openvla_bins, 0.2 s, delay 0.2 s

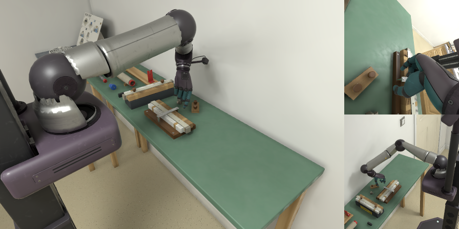R 51 -57 1018, -16 83 53, 15 56 -82, 31, tips 15 15 124, 15 78 125, 6 44 74, -10 40 65, -21 40 59. Base. Camera 594, -5 -83 -56

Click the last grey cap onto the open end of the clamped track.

125 115 148 132 102 99 82 128 128 128 128 128 128 128 128 128 128 128 128 128 128 128 128 128 128
